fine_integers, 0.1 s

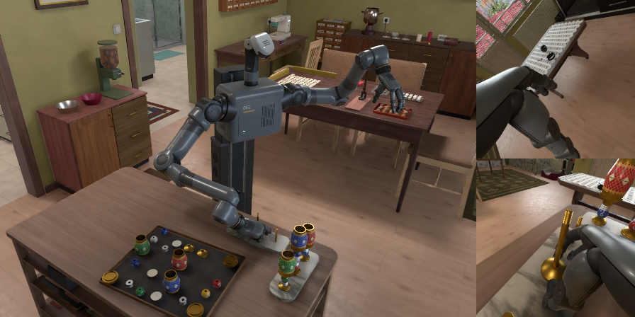R 471 -205 17, -31 35 -89, 72 69 2, 20, tips 18 21 108, 26 71 109, 6 45 63, -13 42 57. L 422 462 445, 0 0 -100, -100 0 0, 96, tips 17 13 122, 29 -106 123, 6 -107 125, -18 -107 121. Camera 1442 -857 1020, -76 43 -49, 49 87 2
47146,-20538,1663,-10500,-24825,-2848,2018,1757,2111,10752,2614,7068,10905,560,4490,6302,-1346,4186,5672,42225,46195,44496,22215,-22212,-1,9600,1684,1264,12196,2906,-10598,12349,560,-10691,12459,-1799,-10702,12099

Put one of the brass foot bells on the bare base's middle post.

47154,-20528,1553,-10509,-24825,-2840,494,1757,2411,10652,2614,6667,10805,560,4492,6293,-1336,4190,5664,42240,46217,44479,22213,-22211,-4,9600,1684,1264,12196,2906,-10598,12349,560,-10691,12459,-1799,-10702,12099
